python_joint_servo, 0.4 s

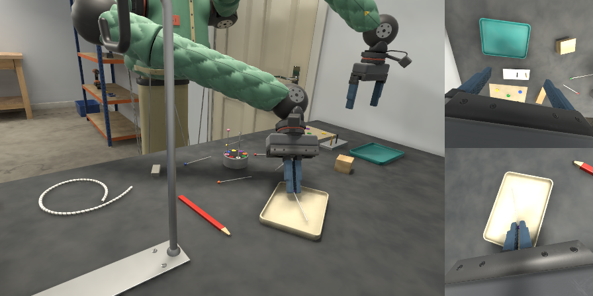R joints 81 18 -104 74 -132 71 -84, 994 -57 27, 52 -26 -82, -44 -90 0, 5. L joints 118 -21 144 91 58 52 135, 859 330 166, 0 0 -100, 0 -100 0, 110. Torso joints 764. Camera 1371 -465 327, -80 47 -37, 48 87 5
right.servo_j([1.407, 0.322, -1.812, 1.287, -2.305, 1.240, -1.469])
right.gripper.move(0.005)
left.servo_j([2.057, -0.375, 2.506, 1.584, 1.006, 0.900, 2.350])
left.gripper.move(0.110)
torso.move(0.764)

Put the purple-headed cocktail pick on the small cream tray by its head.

right.servo_j([1.402, 0.318, -1.817, 1.281, -2.316, 1.236, -1.463])
right.gripper.move(0.022)
